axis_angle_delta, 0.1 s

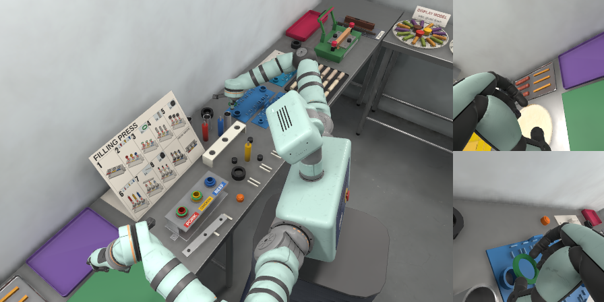R 487 -491 86, 1 -1 -100, 27 -96 2, 18, tips 13 18 90, 14 60 91, 5 37 61. L 452 438 335, 0 0 -100, -97 -26 0, 21, tips 14 -16 90, 14 -62 92, 5 -37 63. Base. Camera 59 691 1181, 24 -62 -75, -93 -36 0

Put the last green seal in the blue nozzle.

right position: -2.0 4.9 0.5; rotation: 0.58 0.81 -0.10 0.6; gripper: 1.7; thumb: 0.1 0.0 0.0; index: 0.0 0.0 0.0; middle: 0.0 0.0 0.0
left position: 0.0 0.0 0.0; gripper: 2.1; thumb: 0.0 0.0 0.1; middle: 0.0 0.0 0.0
base: 0.0 0.0 0.0
